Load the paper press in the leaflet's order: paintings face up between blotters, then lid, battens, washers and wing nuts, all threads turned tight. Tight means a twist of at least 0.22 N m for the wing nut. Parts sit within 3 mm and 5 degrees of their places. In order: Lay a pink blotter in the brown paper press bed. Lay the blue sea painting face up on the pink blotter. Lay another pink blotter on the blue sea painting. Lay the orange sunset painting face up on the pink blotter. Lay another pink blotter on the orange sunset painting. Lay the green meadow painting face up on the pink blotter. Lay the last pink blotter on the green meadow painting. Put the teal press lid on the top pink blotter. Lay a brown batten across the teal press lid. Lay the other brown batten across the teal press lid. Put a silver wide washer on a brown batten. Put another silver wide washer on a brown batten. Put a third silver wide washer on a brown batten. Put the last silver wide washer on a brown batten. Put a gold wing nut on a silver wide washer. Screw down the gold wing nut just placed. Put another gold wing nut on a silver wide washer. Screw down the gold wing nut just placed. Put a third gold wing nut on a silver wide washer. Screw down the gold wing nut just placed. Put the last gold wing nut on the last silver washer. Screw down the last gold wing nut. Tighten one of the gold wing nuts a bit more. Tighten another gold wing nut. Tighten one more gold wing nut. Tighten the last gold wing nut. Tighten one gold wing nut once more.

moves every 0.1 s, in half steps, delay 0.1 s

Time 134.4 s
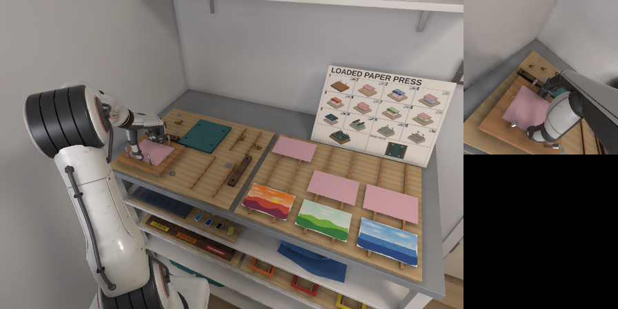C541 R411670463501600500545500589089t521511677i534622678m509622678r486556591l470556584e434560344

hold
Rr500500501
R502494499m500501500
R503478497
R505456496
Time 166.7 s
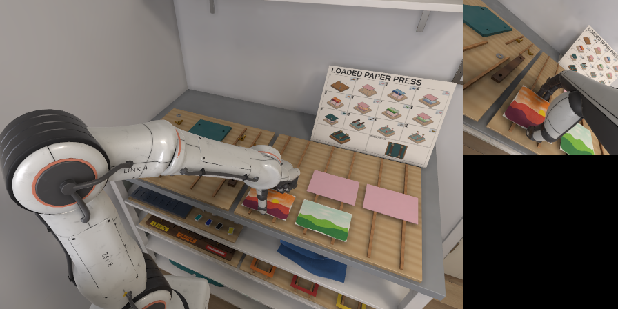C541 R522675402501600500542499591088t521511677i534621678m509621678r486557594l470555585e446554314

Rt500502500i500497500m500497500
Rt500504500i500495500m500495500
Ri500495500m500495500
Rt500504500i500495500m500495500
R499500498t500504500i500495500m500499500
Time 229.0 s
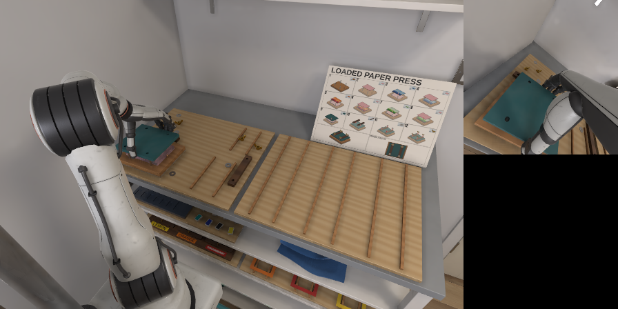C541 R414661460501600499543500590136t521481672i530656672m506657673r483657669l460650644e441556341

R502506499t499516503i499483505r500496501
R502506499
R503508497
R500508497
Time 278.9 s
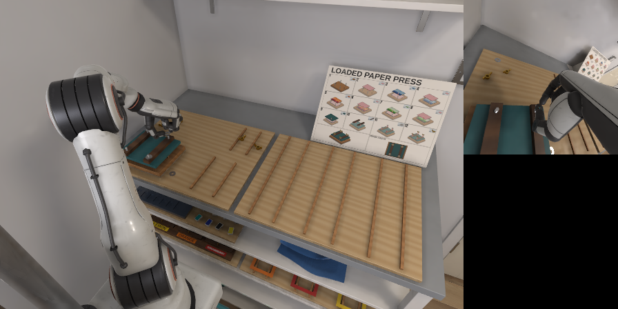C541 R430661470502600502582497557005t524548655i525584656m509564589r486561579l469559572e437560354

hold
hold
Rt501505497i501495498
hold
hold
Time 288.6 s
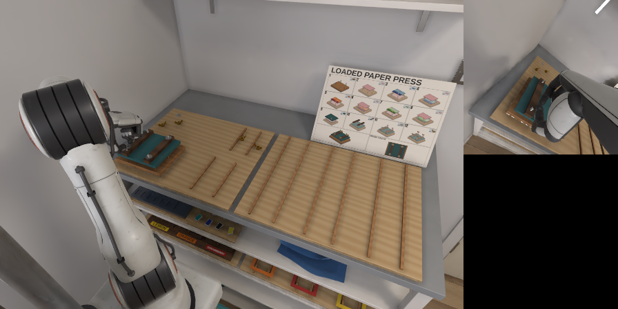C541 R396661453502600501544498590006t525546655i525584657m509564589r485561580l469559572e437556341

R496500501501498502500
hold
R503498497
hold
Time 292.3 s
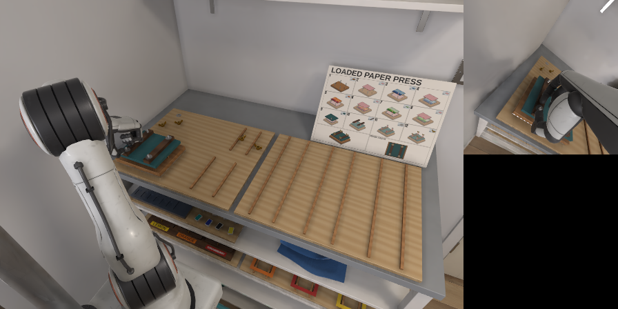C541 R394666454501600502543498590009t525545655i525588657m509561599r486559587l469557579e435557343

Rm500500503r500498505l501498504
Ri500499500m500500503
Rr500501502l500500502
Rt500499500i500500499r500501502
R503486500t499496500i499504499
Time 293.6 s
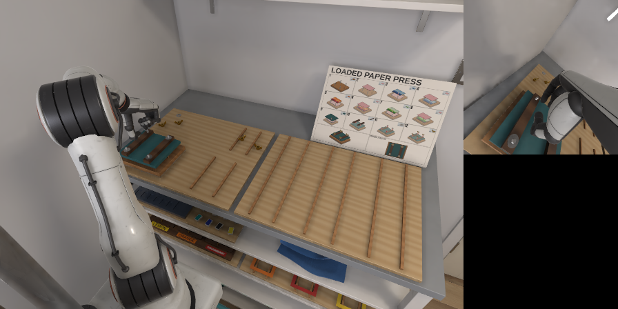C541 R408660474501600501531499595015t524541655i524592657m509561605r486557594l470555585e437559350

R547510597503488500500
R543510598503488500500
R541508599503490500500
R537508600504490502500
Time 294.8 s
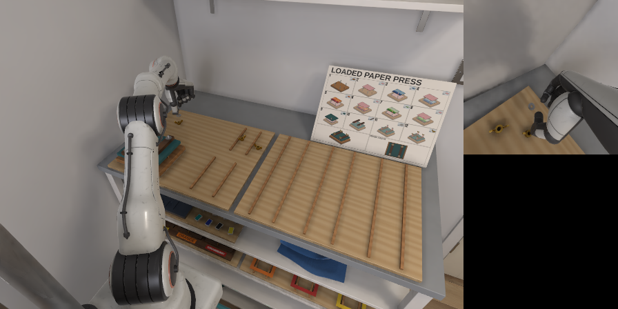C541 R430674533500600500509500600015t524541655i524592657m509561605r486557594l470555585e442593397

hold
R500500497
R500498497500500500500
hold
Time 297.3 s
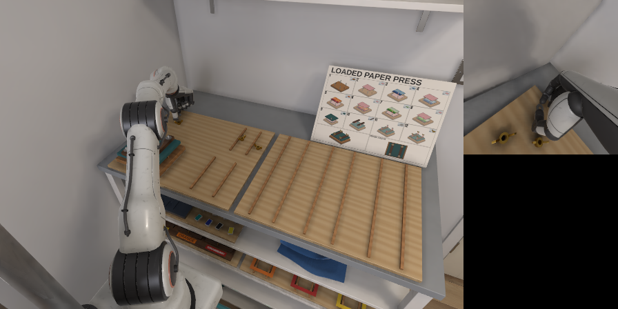C541 R427683536500600502509498600005t524548655i525587657m509561605r486557594l470555585e440599400

Rt500503500i501494500
Rt500501499i500498499l500500499
Rt501503497i501496497m500501497r500500496l500501497
Rt501505497i501495496m500500495l501500496
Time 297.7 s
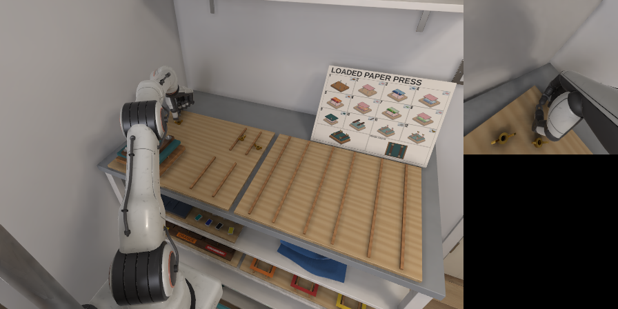C541 R427682536500600502509498600004t524547656i525584658m509561605r486557594l470555585e440599400

Rr500500496l501501496
Rt501506498i501494498m500500495r500500496l501501496
Rm500500496r500500496l501501496
Rm500500496r500501496l500501497
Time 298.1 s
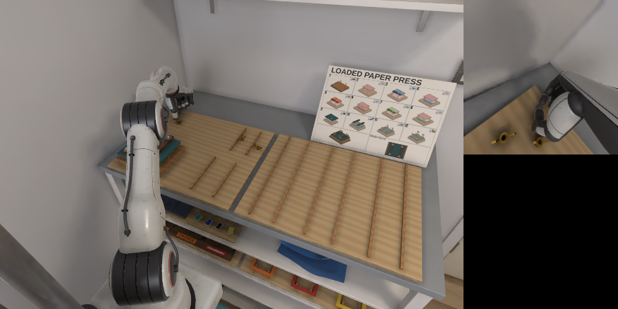C541 R427683536500600501509498600004t524547655i526584657m509561599r486557588l470556579e440599400

Rm500500496r500501496l500501497
R500496497m500500496r499501496l500501497
R500490497m500500496r499501496l500501497
R499480493i501494497m500501496
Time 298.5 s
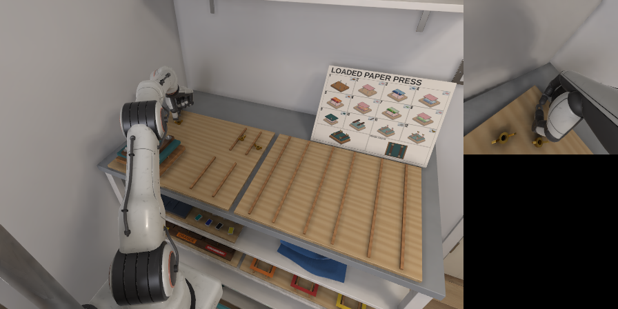C541 R427683536500600501509498600004t525547655i526584657m509562594r486558583l470558575e440599400

R497466484r500502498l500501498
R488460462m500502498
R477456438
R469456416r499502499
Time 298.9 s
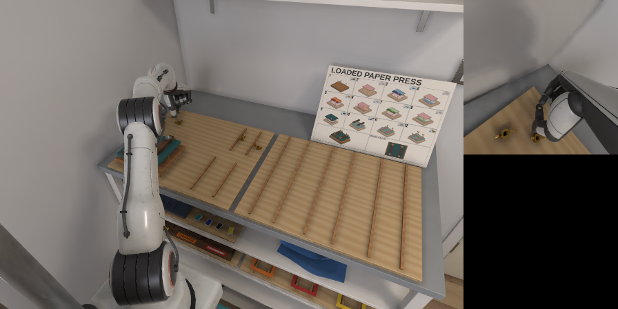C541 R426677533500600502509498600005t525547655i526584657m509563590r486560580l469559572e440593397

R467458407
R465462403
R464462401
R465462403
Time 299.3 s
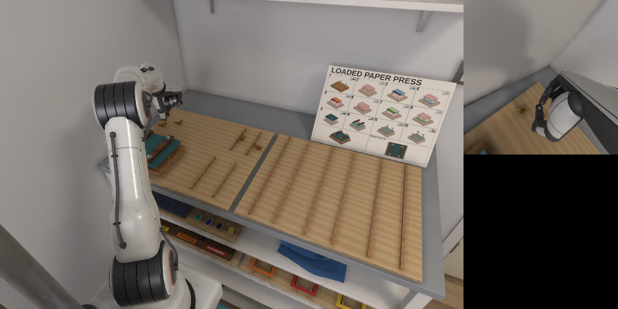C541 R418668513500600503510497599006t525547655i526584657m509564589r485561579l469559572e438575380

R464462401
R465466406
R469476413497500500500
R474490430
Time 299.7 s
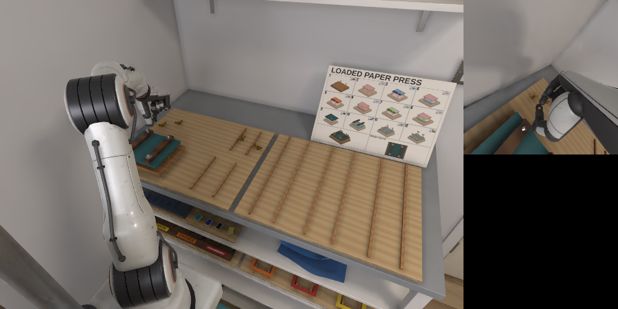C541 R411660493500600503510497599006t525547655i526584657m509564589r485561579l469559572e438563362

R483506454
R493512477
R498508491
hold
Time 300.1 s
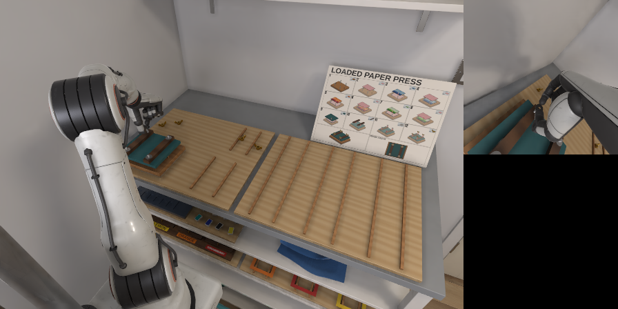C541 R407661482501600503510497599006t525547655i526584657m509564589r485561579l469559572e438560354

hold
hold
R502498499
hold
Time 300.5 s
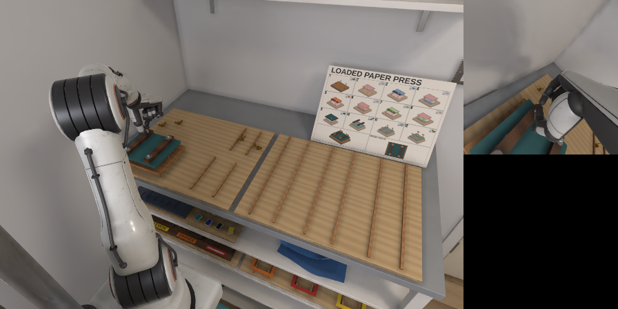C541 R407661482501600502510498600006t525547655i526584657m509564589r485561579l469559572e438560355

hold
Rt501507497i501493496
R502502496t501510496i501491495
R502506496
R503508497
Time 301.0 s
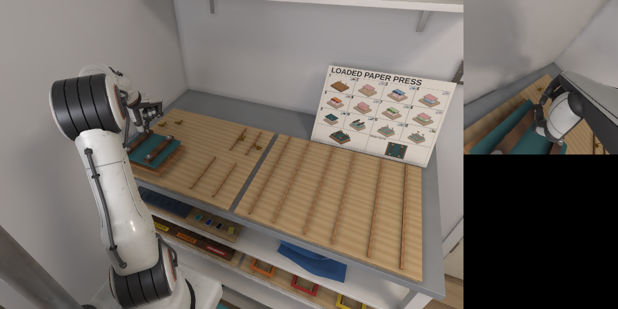C541 R407661482501600502510498600006t524547655i525584657m509564589r485561579l469559572e438560355

R502504499i502490495
R502502499
R502502499
R502502499
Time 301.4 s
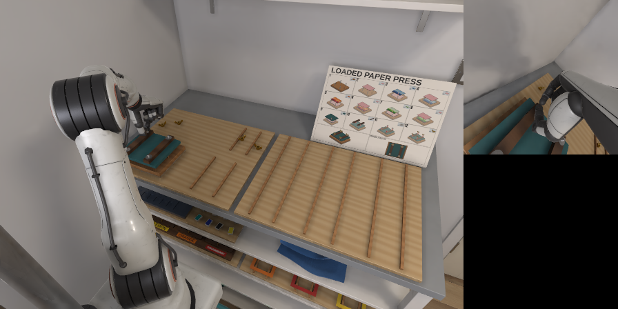C541 R407663482501600502510498600006t524547655i525584657m509564589r485561579l469559572e438560355

R500502497
R500506497
R500508497
R502508499
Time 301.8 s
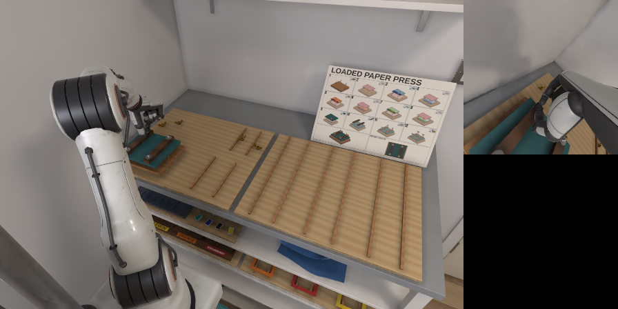C541 R407664482500600502510498600006t524547655i525584657m509564589r485561579l469559572e438560356

R502506499
hold
R500498497
hold
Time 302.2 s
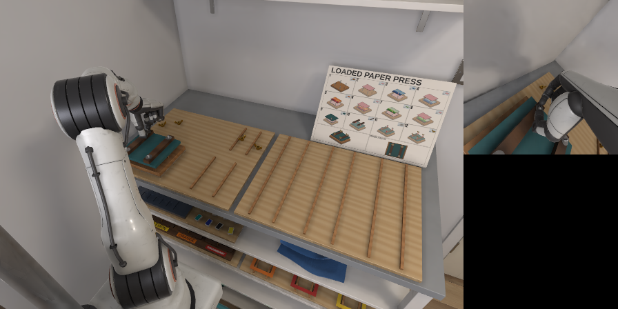C541 R407666482500600502510498600006t524547655i525584657m509564589r485561579l469559572e438561356

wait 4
Rt501509496i501492496
R503498497t501504499i501497499
Rt500499500i500501500
hold
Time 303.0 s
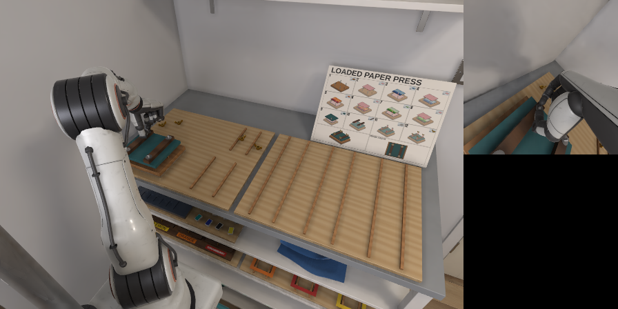C541 R407666482501600502510498600006t524547655i526584657m509564589r485561579l469559572e438561356

Rt500497500i500502500
Ri500504500m500499502r500499501l500499501
Rt500499500
Rm500500501
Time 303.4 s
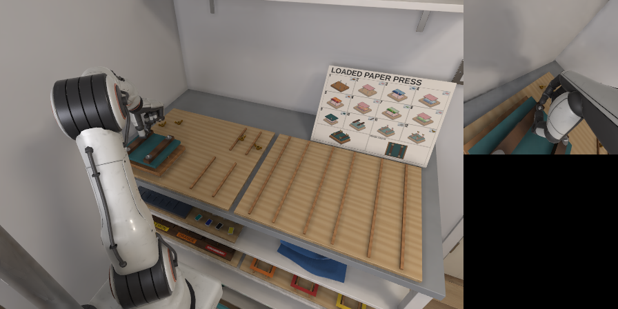C541 R407666482501600502510498600009t524544655i525587657m509563590r485560580l468559573e438561356

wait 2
R500480500500498500500t500499500i499502500
R502466506500494500500t500497500i499504500m500499506r500499502l502498503
R509472529500484500500m500498510r500498509l502498507
R516494552500476500500m500498510l501500506
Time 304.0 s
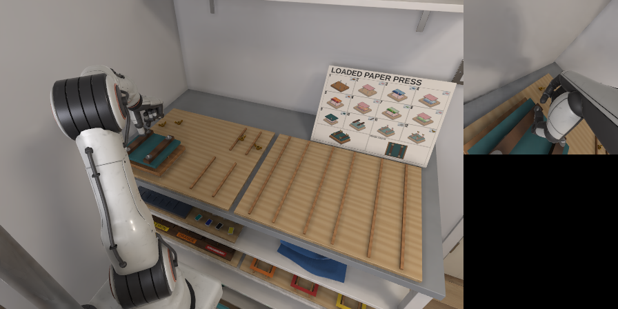C541 R407662483501600502507498600012t524543655i525590657m509563592r485560581l469557574e438560356

R520516565500470500500m500500507r500499504l500499504
R522530568501466502500m500501505r500500503l500500502
R524538567503468503500i500499499r500500503l501500502
R522538565503468503500m500500502r500500503l501500502
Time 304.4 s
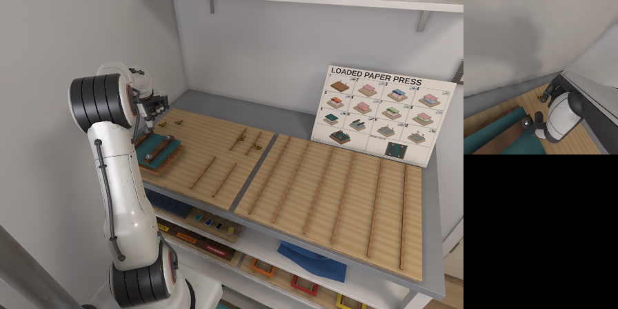C541 R410665496501600501485499599014t524541655i524592657m509562604r486558589l469556580e440566367

R519536561504470502500r500500503l501500502
R516532555504474502500r500499502l500500502
R513524539501482502500l500500502
R510516526501488502500
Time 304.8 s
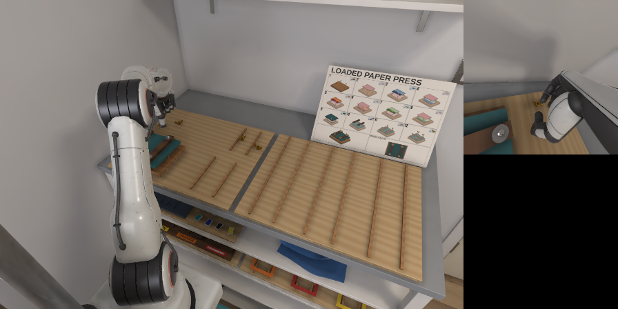C541 R414673510500600502463499593014t524541655i524592656m509562605r486558593l469556583e442576382

R505506512
R501500502503498503500
hold
hold
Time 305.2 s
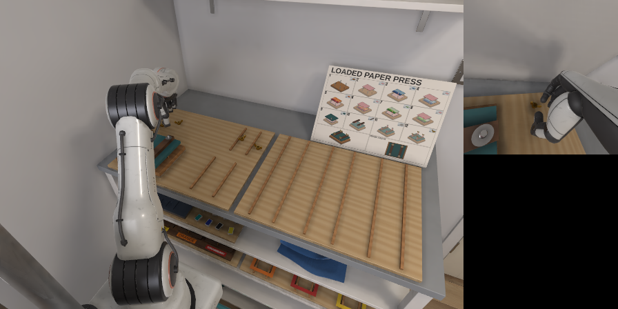C541 R415675513499600502458498591014t524541655i524592656m509562605r486557594l469556584e443579386

hold
hold
hold
R493508504
R485518508
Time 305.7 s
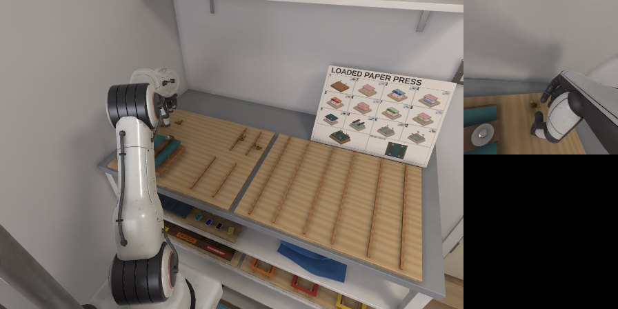C541 R415676514499600502458497591014t524541655i524592656m509562605r486557594l469556584e443579386

R484524509500500497500
R490520506
R496518501
R500516497
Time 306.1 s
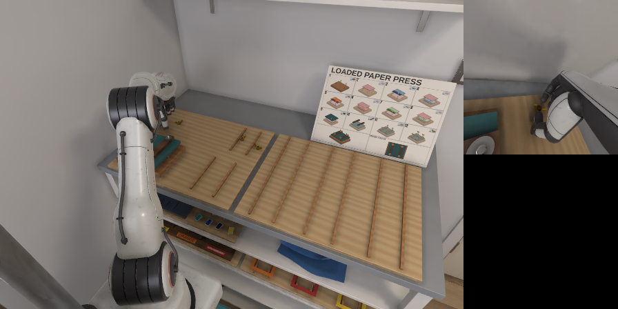C541 R412681516500600502458498591014t524541655i524592656m509562605r486557594l469556584e442582389

R500508497
hold
hold
Rt500505499i500495500
hold
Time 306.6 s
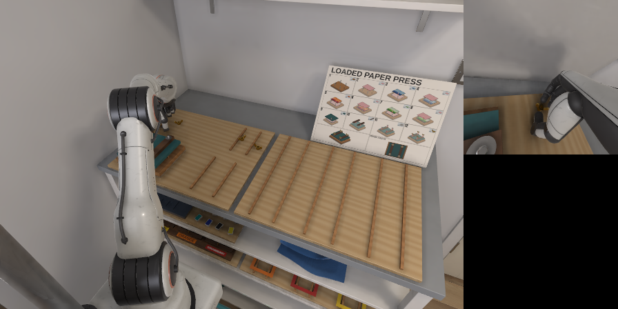C541 R412683516500600502458498591014t524541655i524591656m509562605r486557594l469556584e442583389

Rt500504500i500495500
Rt500502500i501495500
Rt500502500i501495500
Rt500503500i501495500
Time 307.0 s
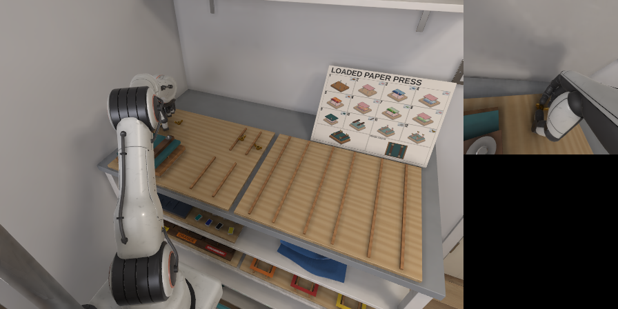C541 R412683516500600502458498591005t524547654i525585657m509562605r486557594l469556584e442583389

Rt500503500i500495500
Rt500504500i500495500
Rt500500499i500499499
Rt501502498i501497498m500500497r500501497l501500498
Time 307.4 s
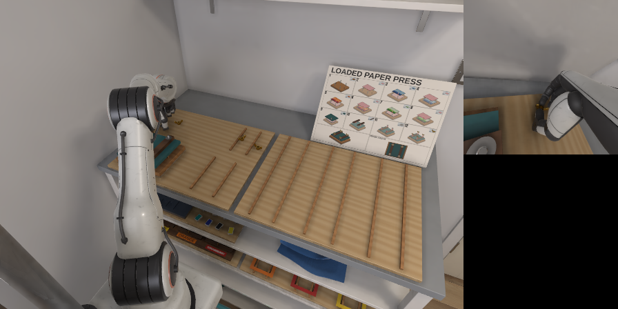C541 R412683516500600502458498591002t524549655i526582657m509562605r486557594l469556584e442583389

Rt501505497i501495497m500499495r500500496l501501496
Rt501505498r500500496
Rt501506498i501495498m500500495r500500496l501501496
Rm500500495r500500496l501501497
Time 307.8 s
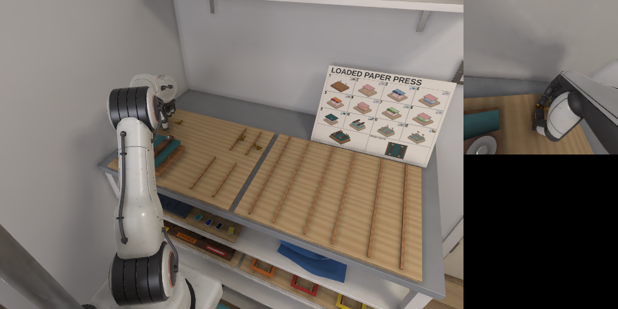C541 R412683516500600502458498591000t524549654i526581656m509561600r486557589l470557580e442583389

Rm500500496r500501496l501501497
Rm500500496r500501496l500501497
Rm500500496r500501496l500501497
R502496499m500500496r500501496l500501497
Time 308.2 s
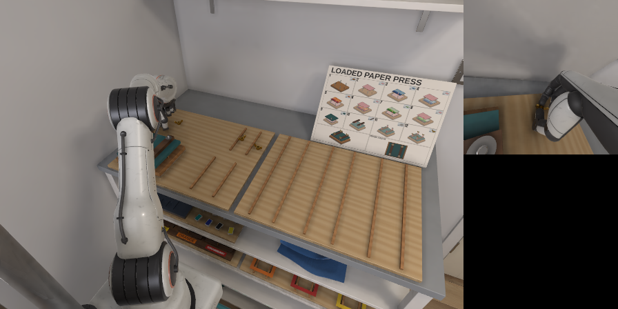C541 R412683516500600502458498591000t524550654i526581656m509561594r486558584l470558576e442583389

R502490499m500501497l500501497
R500480494m500502498r499502498
R499468490
R496460474i500495498m500502498r499502498
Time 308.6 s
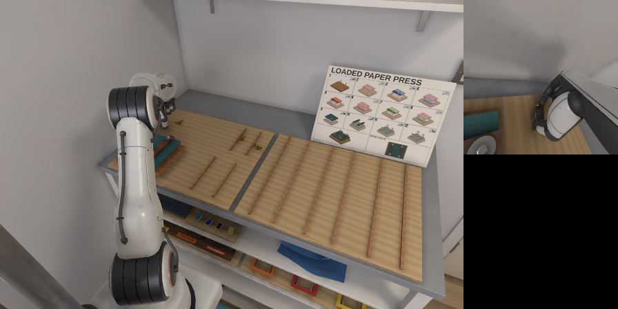C541 R412680515500600502458498591001t524550654i526581656m509563590r486560581l469560573e442583389

R495454454
R491450438
R488448428
R487448421
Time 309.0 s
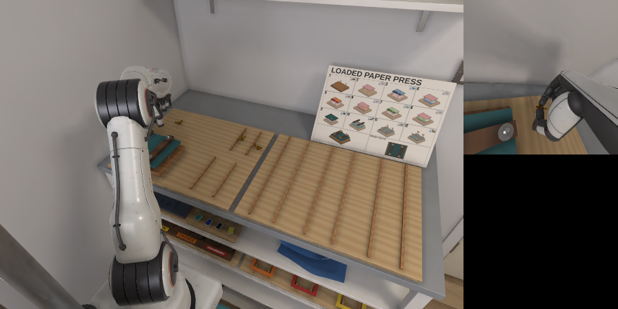C541 R410671505500600503458497591002t524550654i526581656m509564589r485561579l469560572e442574380

R488450420497500500500
R490458424
R489468430
R491484447
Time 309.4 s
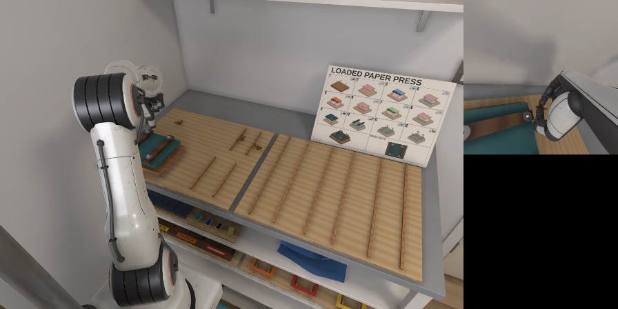C541 R408661489500600503458497591002t524550654i526581656m509564589r485561579l469560572e442563364

R494500466
R497508481
R501506492
hold
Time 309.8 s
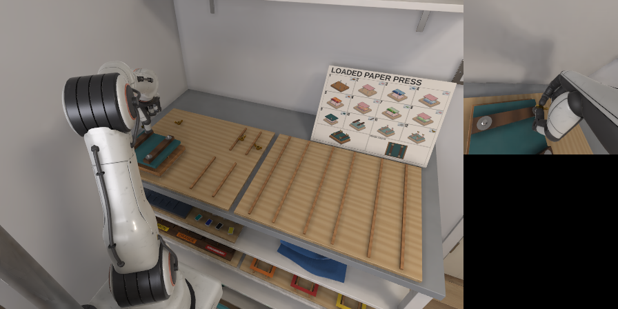C541 R407661482500600502458498591002t524550654i526581656m509564589r485561579l469560572e442561357

hold
hold
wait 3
R502500499
R502504499
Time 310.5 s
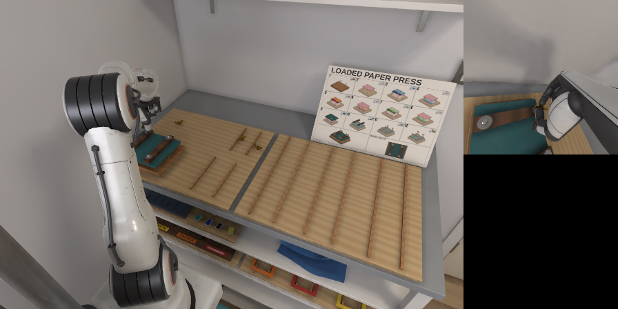C541 R407661482500600502458498591002t524550654i526581656m509564589r485561579l469560572e442561357

R502506499
R502506499
R500506497
R500506497
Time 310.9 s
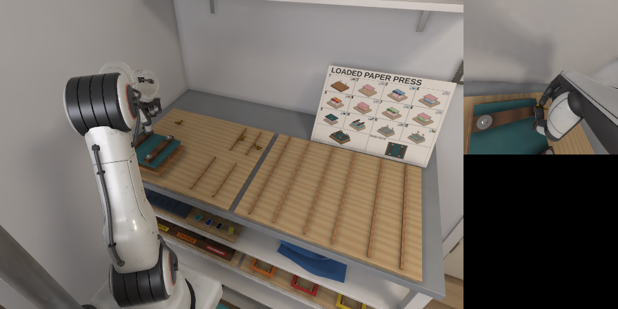C541 R407663482500600502458498591002t524550654i526581656m509564589r485561579l469560572e442561358

R500506497
R502506499
R500506497
hold
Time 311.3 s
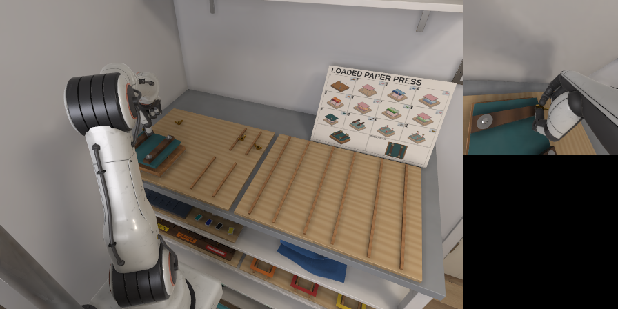C541 R407665482500600502458498591002t524550654i526581656m509564589r485561579l469560572e442561359

hold
Rt500504499i501496498
Rt500501500i500499500
Rt500499500i500501500
Rt500499500i500501500
Rt501498500i500502500
Rt501497500i500502500
Rt500497500i499503500
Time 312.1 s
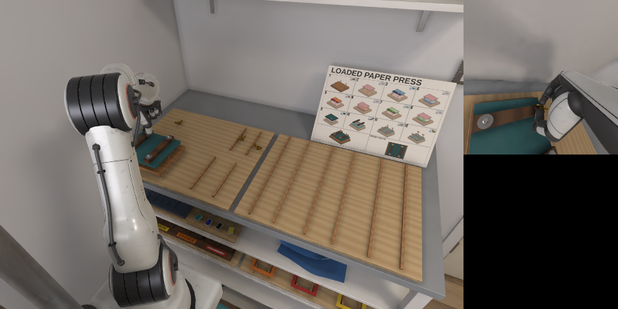C541 R407665482500600502458498591005t524548654i526583656m509564589r485561579l469560572e442561359

Ri499504500m500499504r500499502l500499502
Rt499500500m500499508r501496505l501497507
Rt500501500m500499508r500498508l500498505
R502496499t500499500i500502500m500500509r500499505l501498507
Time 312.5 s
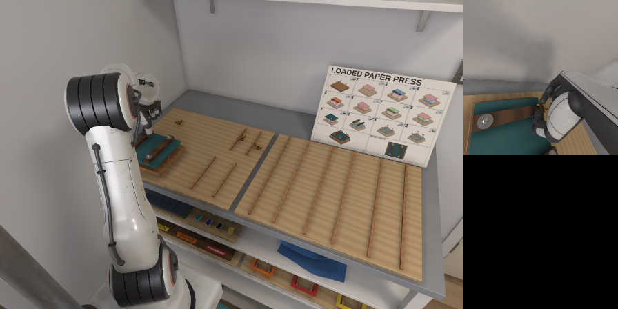C541 R407665482500600502458498591009t524545654i525587657m509563593r486559582l469558575e442561359

R501492502t500493501i499507500m500499507r500500503l501499506
R500486503t499487501i499512500m500498505r500500503l501498504
R500484503t496484508i497515508m500500503r500500503l501500502
R500484503t496486516i497516519m500500502r500500503l501500502
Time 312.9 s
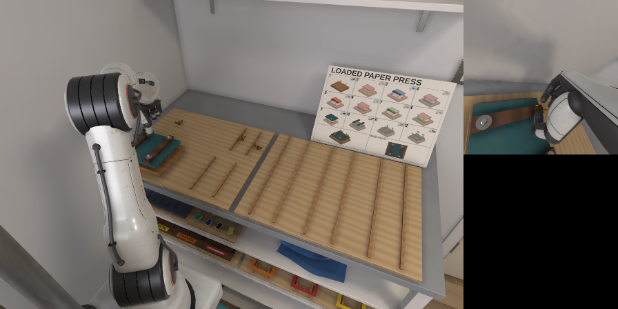C541 R407664483500600502458498591019t524538655i524595657m509562603r486558589l469556583e442561359

R500484503501500502500t499488518i499508516r500500503
R498484504r500500503
R498484504t501493505i500502502
R498486504t500499501
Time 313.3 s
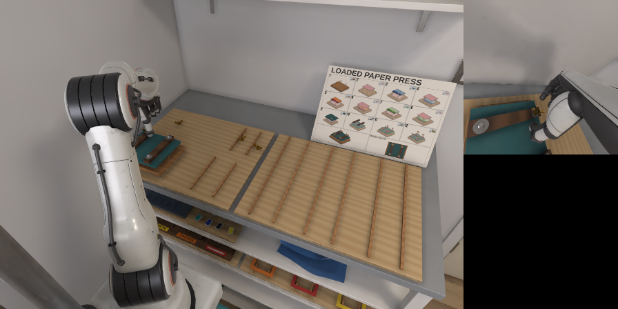C541 R406661484499600502458497591043t522521674i522609675m509562605r486557593l470556585e442561359

R500490503t499496501
R500494503t500503499
R500498503t500502499
R498498504
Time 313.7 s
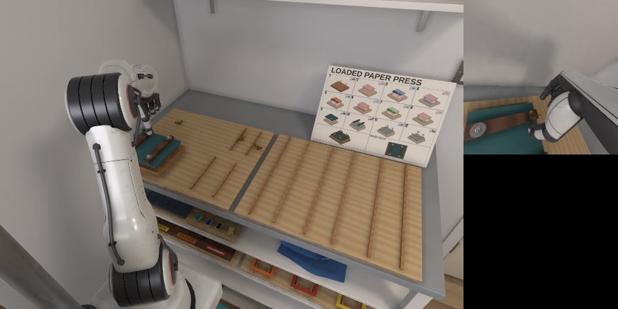C541 R406659485499600502458498591047t521518676i521612676m509562605r486557593l470556585e442561359

R498498504
R500498503t499500500
R500498503
R497498503t500500501
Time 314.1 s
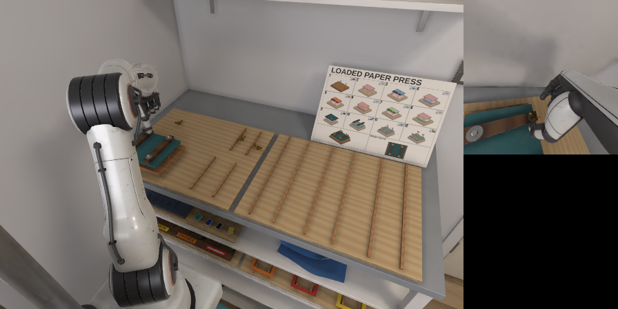C541 R405659487499600502458498591045t521521675i521612676m509562605r486557593l470556585e442562361

R485498495t501500500
R472498490
R468496496
R468498509
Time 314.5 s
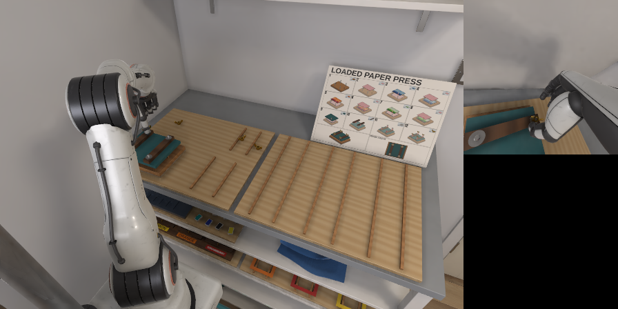C541 R402659486499600502458498591045t521521675i521612676m509562605r486557593l470556585e441562361

R476498521
R485498529t499503500
R501498534t499504500
R515498535t499505500
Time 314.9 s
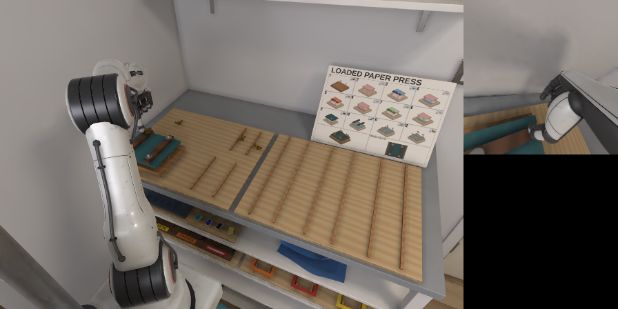C541 R397659491499600502458498591048t521518675i521612676m509562605r486557593l470556585e439565365

R528496526t499505499
R537496515t498505499
R541496499
R541498486t495503499
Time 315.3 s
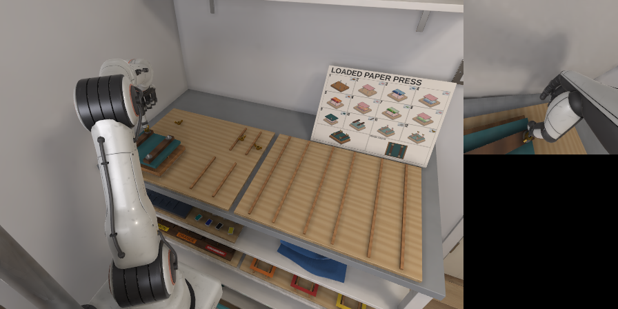C541 R400659496499600502459498591043t525523675i521612676m509562605r486557593l470556585e439567369

R532500472t494501499
R521500463
R503500458t496497499
R487500461t498496499
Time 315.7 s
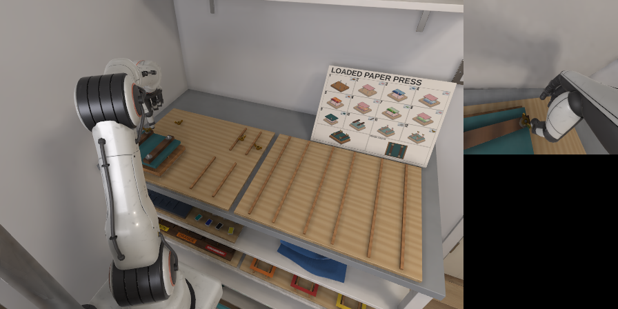C541 R407659492499600503458497591036t520530673i521612676m509562605r486557593l470556585e442564365

R475498471
R467498481t501496500
R465498496
R465498509t503499501
